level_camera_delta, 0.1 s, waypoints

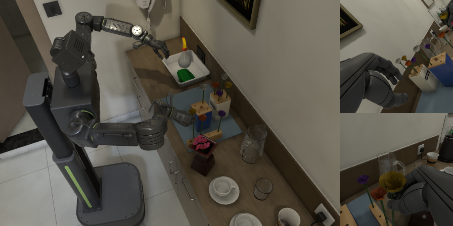R 64 1126 922, 45 72 52, 78 -4 -63, 1, tips 13 32 105, 20 45 106, 5 47 105, -8 34 54, -18 33 48. L -75 1067 1314, 44 87 -24, -76 50 41, 24, tips 12 -21 105, 20 -58 105, 5 -57 105, -8 -34 55, -18 -33 50. Base. Camera 1394, -3 76 65, 100 4 0

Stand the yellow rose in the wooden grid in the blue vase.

R500473501501498500499t500503500i500499499m500498499r500501499l500500500 L500500500499500501500t500500500i500500500m500500500r500500500l500500500 B500500500
